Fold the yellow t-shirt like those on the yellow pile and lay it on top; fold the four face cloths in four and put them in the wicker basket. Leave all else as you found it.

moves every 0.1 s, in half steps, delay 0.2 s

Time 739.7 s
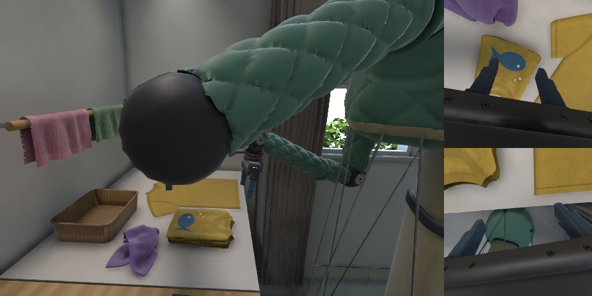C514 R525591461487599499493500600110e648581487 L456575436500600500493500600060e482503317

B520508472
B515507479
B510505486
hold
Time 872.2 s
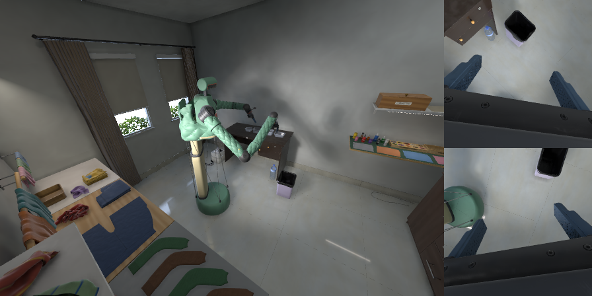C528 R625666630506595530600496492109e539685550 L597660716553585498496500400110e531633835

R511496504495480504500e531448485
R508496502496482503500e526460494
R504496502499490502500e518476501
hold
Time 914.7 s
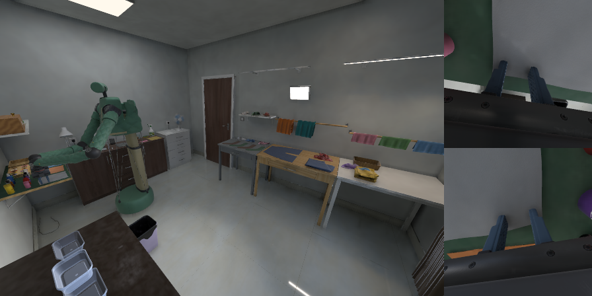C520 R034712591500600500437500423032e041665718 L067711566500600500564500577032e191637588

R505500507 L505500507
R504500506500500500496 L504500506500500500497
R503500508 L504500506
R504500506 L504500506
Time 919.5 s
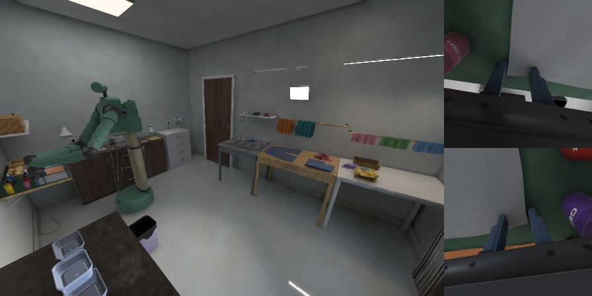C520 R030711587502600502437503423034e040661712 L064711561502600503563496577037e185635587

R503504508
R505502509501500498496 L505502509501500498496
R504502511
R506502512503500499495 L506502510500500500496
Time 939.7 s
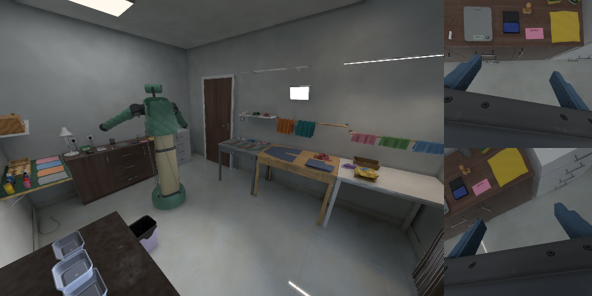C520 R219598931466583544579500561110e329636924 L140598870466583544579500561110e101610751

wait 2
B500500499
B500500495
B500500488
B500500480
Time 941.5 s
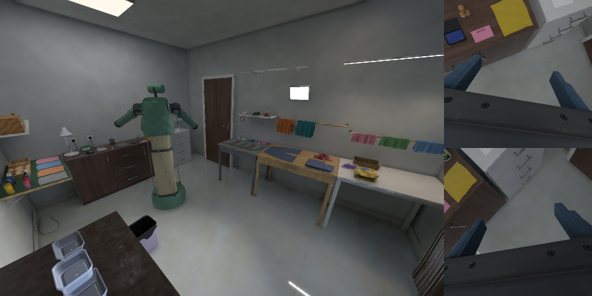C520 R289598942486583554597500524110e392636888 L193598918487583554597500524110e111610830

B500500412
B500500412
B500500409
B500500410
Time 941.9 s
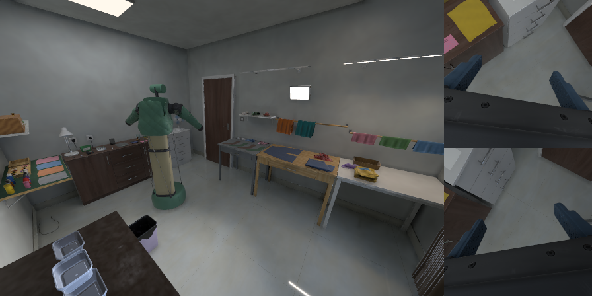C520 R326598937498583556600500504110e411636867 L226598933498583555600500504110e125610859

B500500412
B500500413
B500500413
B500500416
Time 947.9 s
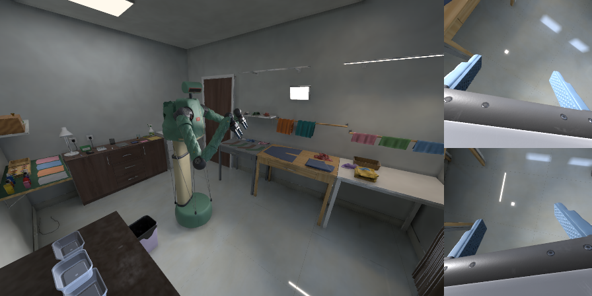C520 R546598589553583484470500404110e452636531 L576598684553583484470500404110e539610804

B511488485
B508491488
B505494491
B503497495
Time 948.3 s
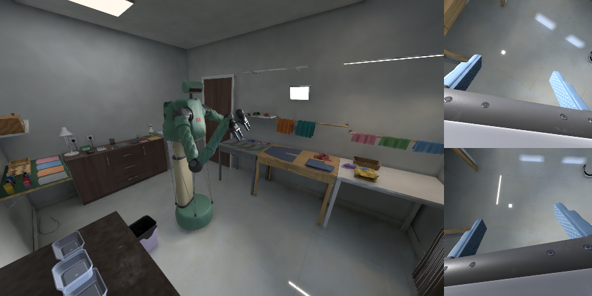C520 R544598571552583481465500406110e446636519 L579598665552583481465500406110e550610786

hold
hold
hold
hold
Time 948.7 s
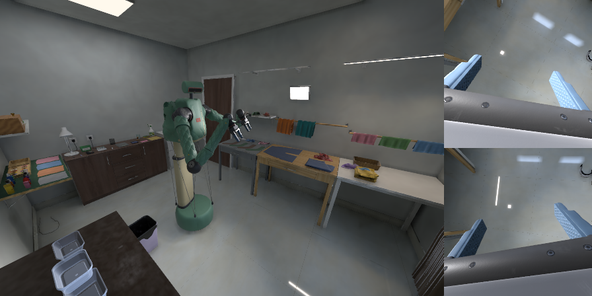C520 R543598568552583480463500407110e445636518 L579598661552583480463500407110e552610784

hold
hold
hold
hold
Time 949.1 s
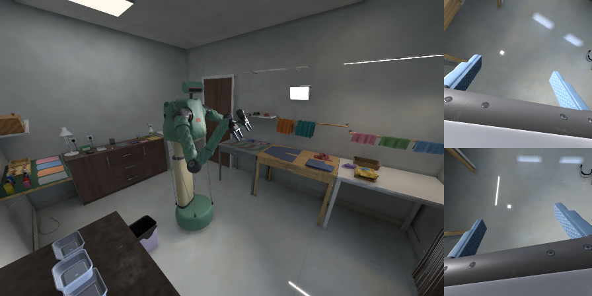C520 R543598569552583480463500407110e445636518 L580598662552583480463500407110e552610784

hold
R506496512496494500500e505478485 L499498506503502499500e504488506
R514498522492488498500e509456469 L503498512508504497500e506474516
R521498530487484498500e514444462 L505498518511506496500e505474518
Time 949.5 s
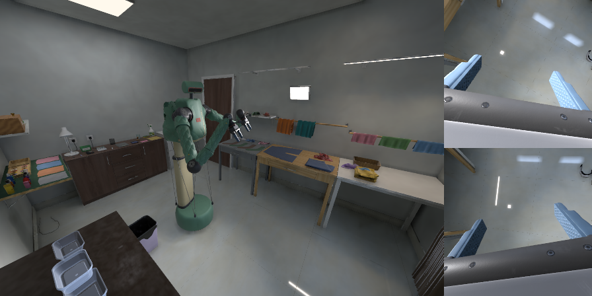C520 R544598569552583480465499406110e445635517 L580598662552583480463501407110e552609785

R521498535487482498500e519442465 L504498520511508496500
R524496538487480498500e526440470 L506498520511508496500
R526496542486478498500e529444476 L505498522513508495500
R527496544484476497500e533462492 L505498522513510495500
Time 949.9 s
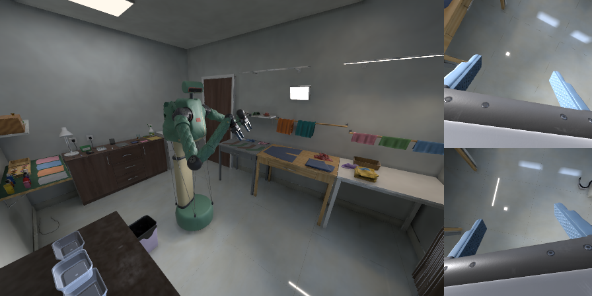C520 R548598575555581479474492404110e447626511 L581598665553583483459508409110e552605788

R529496545484476497500e539480508 L507498523513510495500
R532498549483476498500e543488516 L507496526516510494500
R535498552481474498500 L507496526517512493497
R535496552481472498500 L509496527517512493500
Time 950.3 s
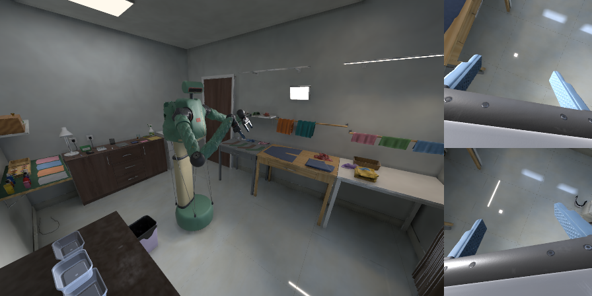C520 R555598584560577479490481402110e454617509 L583599670555583488453518413110e551602792

R535496552481470498497 L508500529516510494500
R537496556479470497500 L508498529518510495500
R537498556479470497500 L508496529519512493500
R538496559479470497500 L509496527519514493500
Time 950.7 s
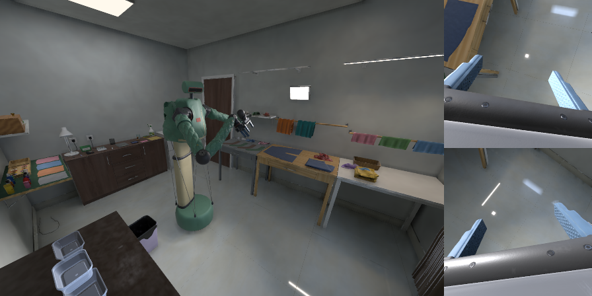C520 R563598596565573481510467406107e463614512 L585599676557582493448530420107e550597797

R538496559479470497500 L508498529519512493500
R539496561479468497500 L508496529519512493500
R538496559479468497500e545474522 L508496529519512493497
R539496561477468498497e549472524 L510496529520514492500
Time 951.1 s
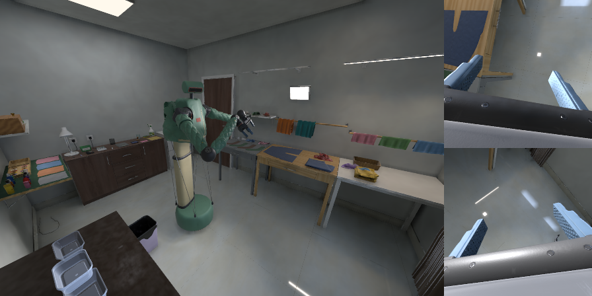C520 R573598609571569485530451418107e475610518 L588599683561579499442544431107e548592803

R539498561477468498500e548472525 L510496529520514492500
R538498563478468496500e545476526 L510496529520512492500
R538498559479468497500 L508498529519512493500
R538496559479470497500 L508496529519512493500
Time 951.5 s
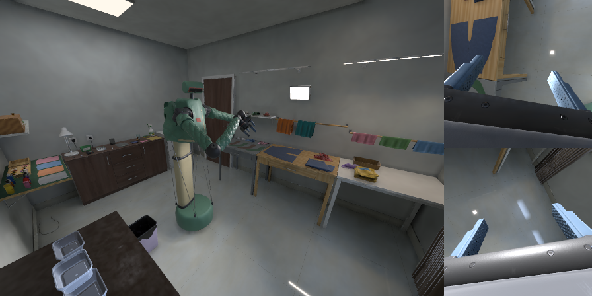C520 R580598621574566490544440434104e483605522 L591599689565576503439555443104e546589807

R538496559479470497500 L508496529519512493500
R536498559479470497500 L509496527519512493500
R534498554479470497497 L509496527519512493497
R532496553481472498497 L508496524516512494500
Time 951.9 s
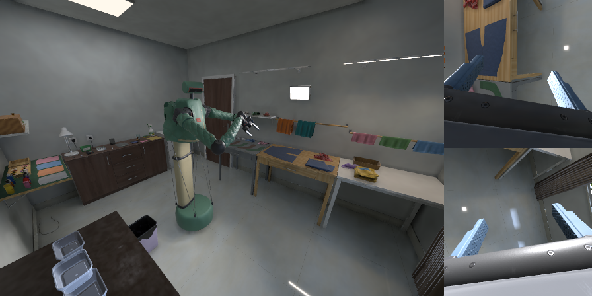C520 R589598633577563496555430455104e491600527 L593599695569572508437564456104e544585812

R532496553481472498500 L507496523516512494500
R529496550483474498500e533472527 L507496523516510494500
R528498547484476497500e532470526 L507496521514510494500
R527498544484476497500e531474528 L506496520514510494500
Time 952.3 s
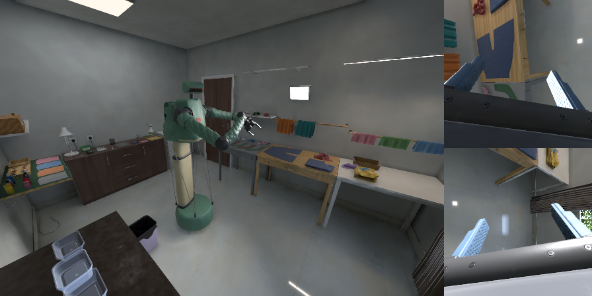C520 R597598646578562504561424479101e500593534 L596599701573568511437572471101e540581818

R524498543484478497500 L507496519513508495500
R522496537486480498500 L505496518513508495500
R520496536487482498500 L506496516511508496500
R518498531489484499500 L502496514511506496500
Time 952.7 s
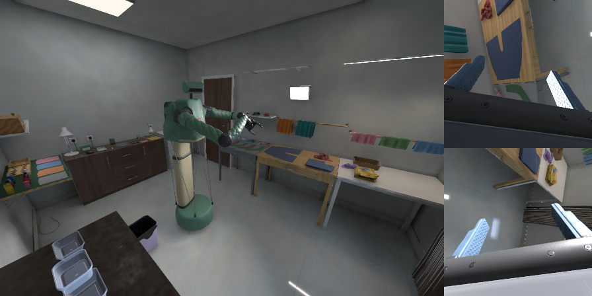C520 R603598654579561509561421496101e504588537 L598599705575565512438576481101e537579821

R516496528489486499500 L502496510508506497500
R506496514494490499500 L500496504505504498500
R500496504
hold
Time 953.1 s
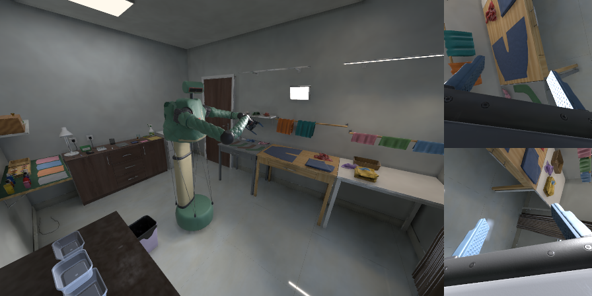C520 R607599661578562512561421510101e509584542 L599599708577562513439578489101e535577823

hold
hold
R496498500
R496498500
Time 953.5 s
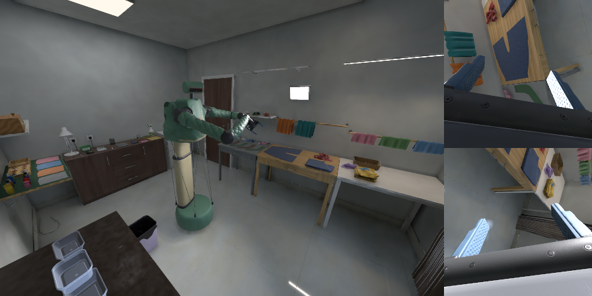C520 R607599661578561513561421510101e509584542 L599599708578562513439579490101e535577824

R495498497 L496496498
hold
hold
hold
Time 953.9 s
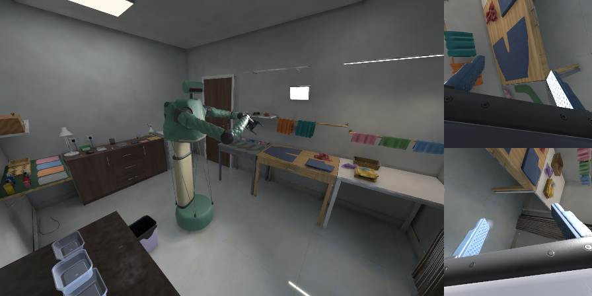C520 R607599661578561513561421510101e509584542 L599599708577562513439579490101e535577824

Re503518512
Re498550521 L496496498
Re494576530
Re492584536
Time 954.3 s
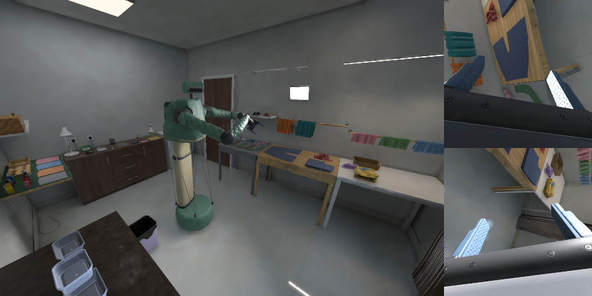C520 R607599661578562513561421510101e509585542 L599599708577562513439579490101e535577824

Re490582539
Re490580544
Re488580548
Re488580552
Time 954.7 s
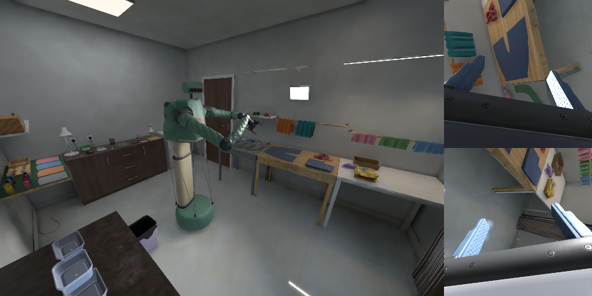C520 R607599661578562513561421510101e506600547 L600599708577562513439579490101e535577824

Re487574554
Re487572558
Re486568560
Re486566562
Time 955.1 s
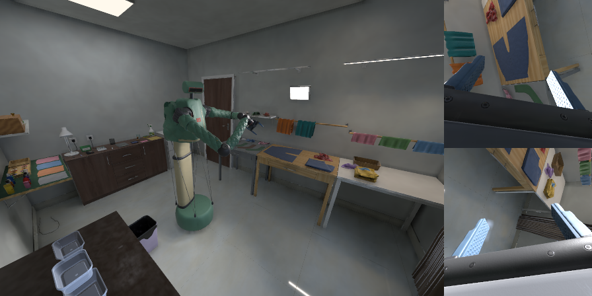C520 R607599661578562513561421510101e503617556 L599599708577562513439579490101e535577824

Re486562566
Re487556565
hold
hold
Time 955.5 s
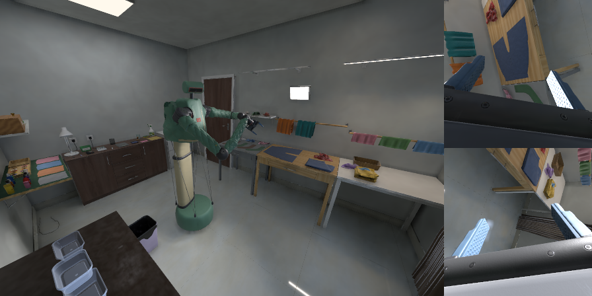C520 R607599661578562513561421510101e498633571 L599599708577562513439579490101e535577823

hold
hold
hold
hold
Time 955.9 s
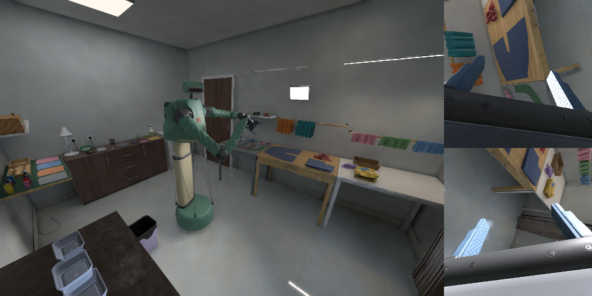C520 R607599661578562513561421510101e498635572 L600599708577562513439579490101e535577823

B502500500
B503499500
B504499501
B504499501
B506499501
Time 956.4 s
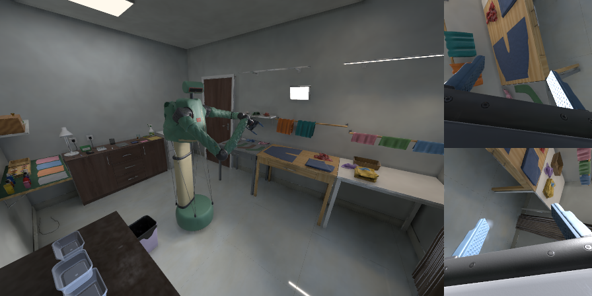C520 R608599661578561513561421510101e499634572 L600599707577562513439579490101e536577823

B507498501
B508498502
B508498502
B509497502
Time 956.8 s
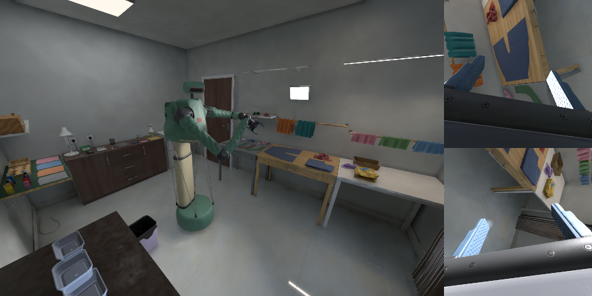C520 R610599660578562513561421510101e502634570 L602599706577562513439579490101e538577822

B511497501
B512497502
B512497502
B513497503
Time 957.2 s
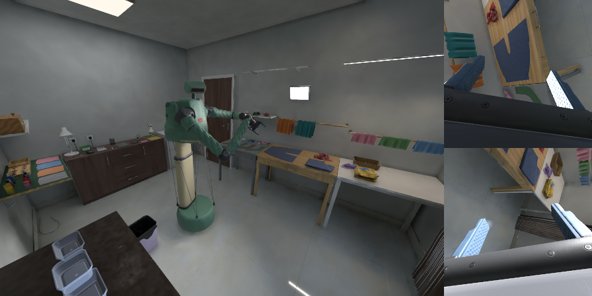C520 R613599658578561514561421511101e505634569 L605598705577562513439579489101e540577820

B515497503
B516496503
B516495503
B517495503
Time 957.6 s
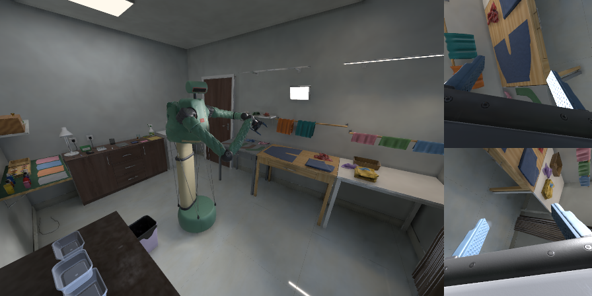C520 R618599657578561514560421511101e510634566 L610598703577562514439579489101e543577818

B518496503
R496496498 B519496503
B521495504
B521494504
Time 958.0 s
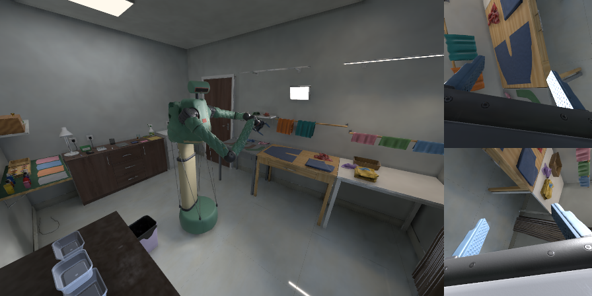C520 R625599654577561515560421512101e519634562 L616598700577562515439579488101e549577814

B522494504
B522495504
B524495504
B525494504
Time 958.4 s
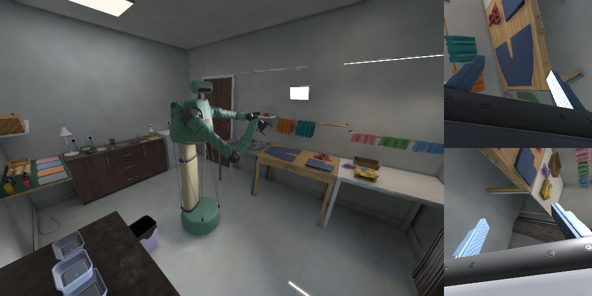C520 R633599651577562516560421512101e528634558 L624599697577562516439579488101e555577811

B525493505
B526493505
B527493505
B528493505
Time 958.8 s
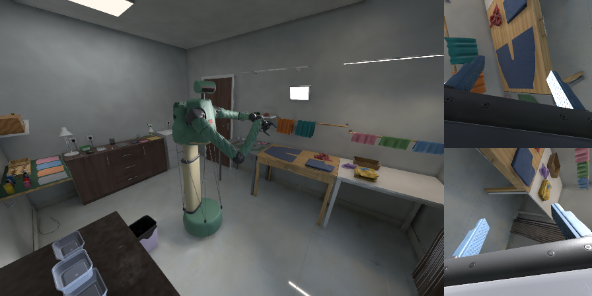C520 R642599648577562517560421513101e538634553 L632599694577562517439579487101e562577806

B528493505
B528493505
B529493505
B531493506
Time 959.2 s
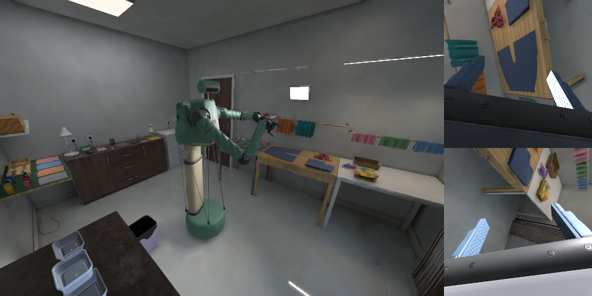C520 R652599644577562518560421514101e549634548 L642599690576562518440579486101e570577802

B531493506
B531492506
B532492505
B533492505
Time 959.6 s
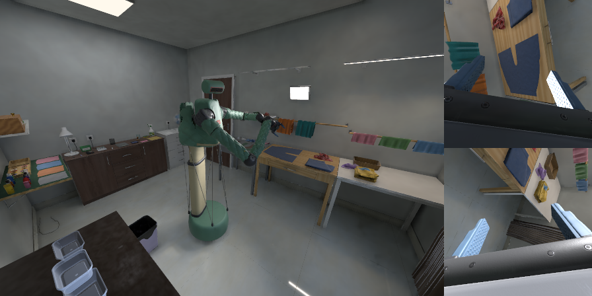C520 R664599641576562519560421515101e562634543 L652599687576562519440579485101e578577797

B533492506
B534491507
B534492506
B535491506
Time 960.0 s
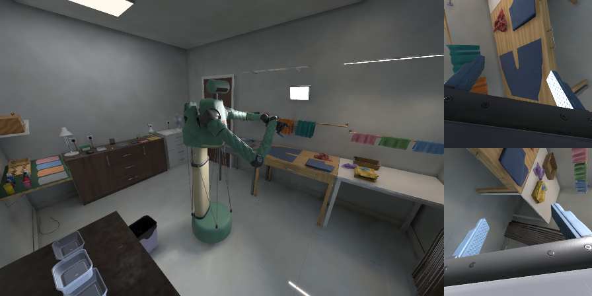C520 R676599637576562521559421516101e576634538 L663599683576562520440579484101e588577792

B534491506
B536491507
B536492507
B536491506
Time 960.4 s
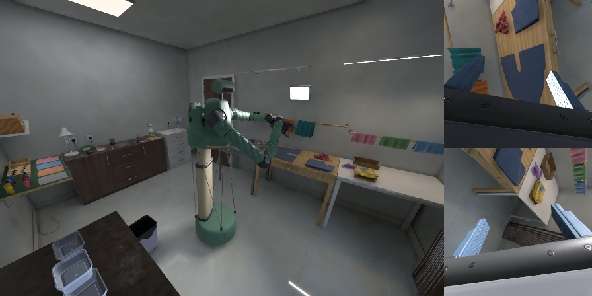C520 R688599634576561522559421517101e591634532 L675598679575562522441579483101e598577786

B537491506
B537491507
B538491507
B537491507
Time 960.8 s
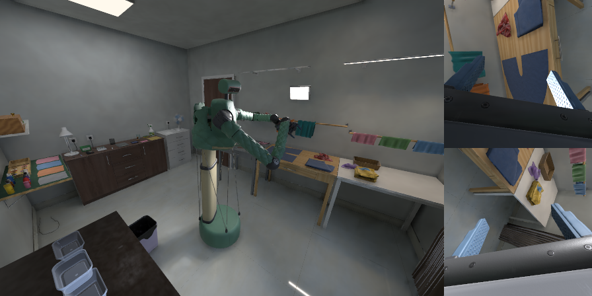C520 R700599630575561523559421518101e602634528 L686599676575562523441579482101e606577782

B538491507
B538490507
B539490507
B538490507
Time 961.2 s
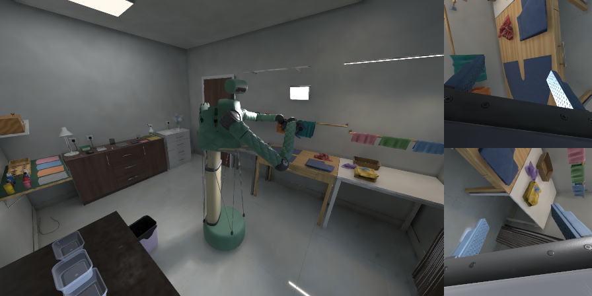C520 R714599627575561525558421519101e618634523 L699598672575562525441579481101e617577777

B539491507
B540491507
B539491507
B539490507
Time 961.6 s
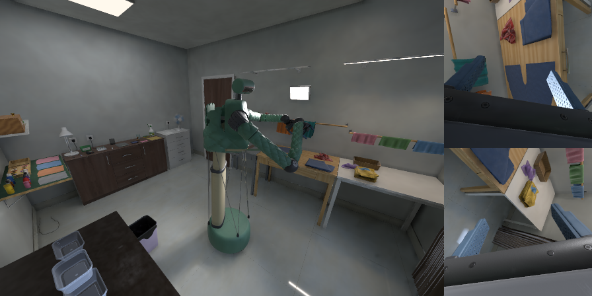C520 R730599623574561527558421521101e639634517 L715598668574562526442579479101e631577771

B539490507
B539490507
B539490507
B539491507
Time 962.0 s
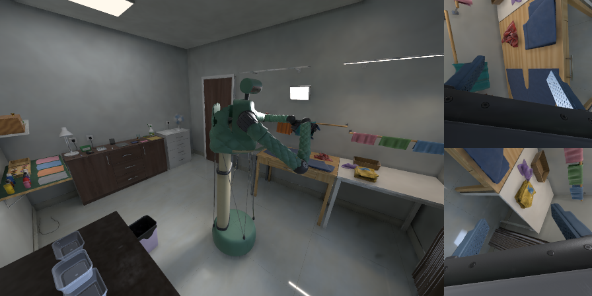C520 R745599621574561528557421522101e656634512 L728599665573562528442579478101e643577766

B539491507
B538491507
B538490507
B539490507
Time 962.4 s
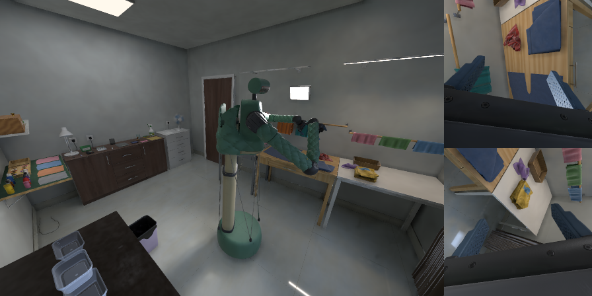C520 R758599618573562529557421523101e669634509 L741599662573562529442578477101e652577762

B539490507
B537491507
B537491507
B538491507
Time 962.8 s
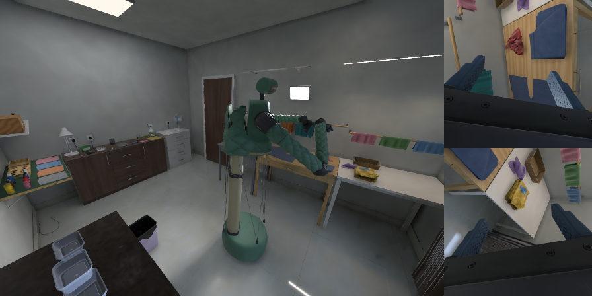C520 R773599616573562531557421524101e685634504 L754599660572562531443579476101e663577758

B538491507
B537491507
B537491507
B536491506
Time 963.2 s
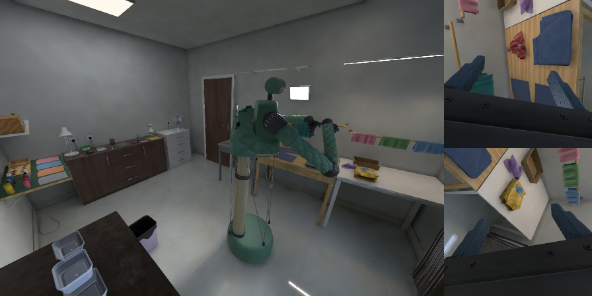C520 R787599614572561532556421525101e702634501 L767598658572562532444579475101e674577754

B537491506
B535491507
B535491507
B535491506
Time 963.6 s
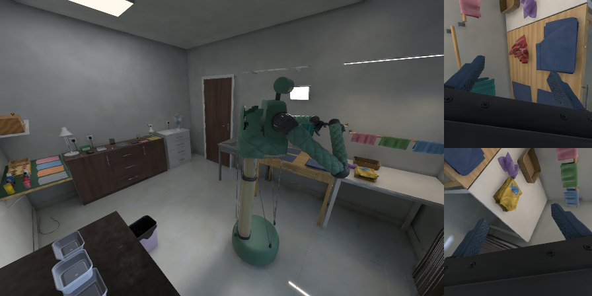C520 R801599612571561534556421526101e718634498 L780599655571562533444579474101e686577750

B534492506
B534492506
B532492506
B532492506
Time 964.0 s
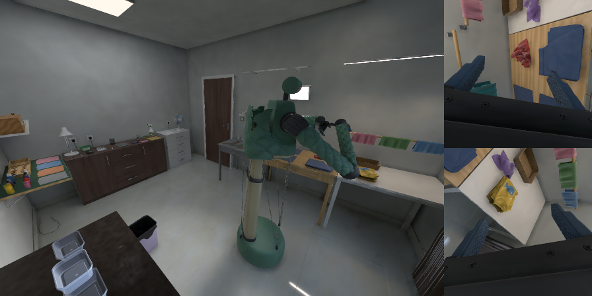C520 R814599611571561535555421527101e733634495 L793599654570562535444579473101e696577746

B532492506
B531492505
B531492505
B531493506
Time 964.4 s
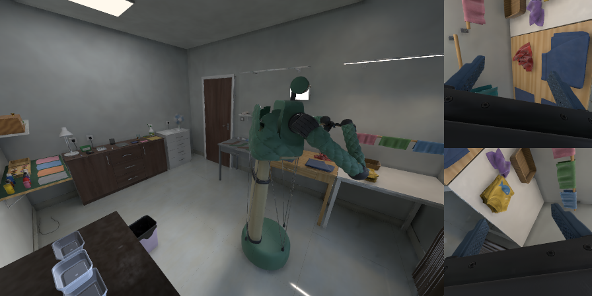C520 R826599610570561536555421528101e747634493 L804599653570562536445579472101e706577743

B530493506
B528493505
B528493505
B528493505
